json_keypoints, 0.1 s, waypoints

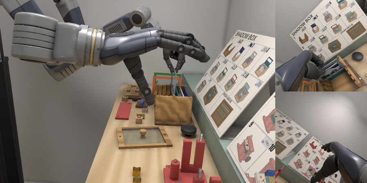R 528 -404 293, 70 12 -71, 70 12 71, 96, tips 15 -12 123, 21 106 124, 4 106 125, -13 107 122, -28 104 102. L 580 95 196, 12 2 -99, -99 0 -12, 0, tips 15 -39 124, 24 -52 126, 6 -52 125, -10 -43 56, -22 -41 51. Base. Camera 484 -836 406, -4 95 -31, 100 6 3
{"right": {"points": [444.0, -418.7, 377.7, 487.2, -410.9, 251.9, 568.0, -396.6, 334.0], "thumb": [15.0, -12.1, 123.1], "index": [21.1, 105.7, 124.2], "middle": [4.0, 106.3, 125.3], "ring": [-12.5, 106.7, 121.6], "little": [-28.1, 104.4, 102.2]}, "left": {"points": [565.4, 93.3, 315.0, 570.1, 95.3, 194.6, 590.0, 95.3, 197.1], "thumb": [14.7, -39.1, 124.4], "index": [23.6, -52.5, 125.7], "middle": [5.9, -52.4, 125.2], "ring": [-10.4, -43.0, 56.1], "little": [-21.9, -41.4, 51.1]}, "base": [0.0, 0.0, 0.000]}

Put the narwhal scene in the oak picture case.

{"right": {"points": [443.9, -418.7, 378.3, 487.1, -410.9, 252.4, 567.8, -396.6, 334.5], "ring": [-12.6, 106.7, 121.6]}, "left": {"points": [549.2, 93.8, 263.1, 569.7, 95.8, 144.4, 589.1, 95.8, 149.4], "thumb": [16.0, -52.3, 119.4], "index": [22.0, -46.5, 122.6], "middle": [5.5, -46.1, 122.2], "ring": [-10.7, -42.5, 55.6], "little": [-20.9, -40.1, 52.5]}, "base": [0.3, -0.3, 0.001]}
